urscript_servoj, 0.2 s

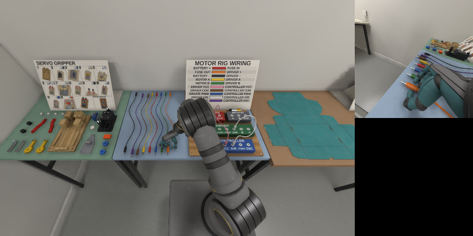R joints -33 50 -22 101 -115 -73 71, 348 204 8, -51 0 -86, 0 100 0, 13, tips 14 21 91, 14 57 92, 5 36 62. Torso joints 557. Base. Head 0 52. Camera 15 159 702, 62 0 -79, 0 -100 0
servoj([-0.5675, 0.8762, -0.3875, 1.7628, -2.0110, -1.2815, 1.2401])
rq_move(215)
set_thumb([0.014, 0.021, 0.091])
set_index([0.014, 0.057, 0.092])
set_middle([0.005, 0.036, 0.062])
set_torso([0.557])
set_base([0.000, 0.000, 0.0000])
set_head([-0.0007, 0.9068])

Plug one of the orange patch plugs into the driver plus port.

servoj([-0.5595, 0.8857, -0.3869, 1.7693, -2.0087, -1.2775, 1.2224])
